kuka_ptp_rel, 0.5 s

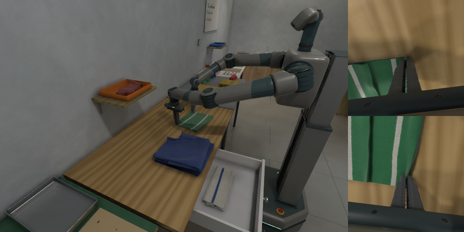R joints 85 15 -117 64 -76 59 -34, 713 -87 765, -2 11 -99, 98 -18 -4, 4. L joints 71 15 -80 47 80 -80 -70, 758 149 766, -6 -11 -99, 98 -18 -3, 5. Torso joints 710. Base. Camera 252 1247 1479, 38 -79 -48, -90 -43 -1

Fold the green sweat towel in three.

R: PTP_REL {A1 2.78, A2 0.99, A3 -0.71, A4 4.62, A5 -1.32, A6 0.05, A7 3.73}
R: GRIP(1.3)
L: PTP_REL {A1 0.88, A2 2.69, A3 0.07, A4 6.93, A5 -0.97, A6 -0.99, A7 4.27}
L: GRIP(3.4)
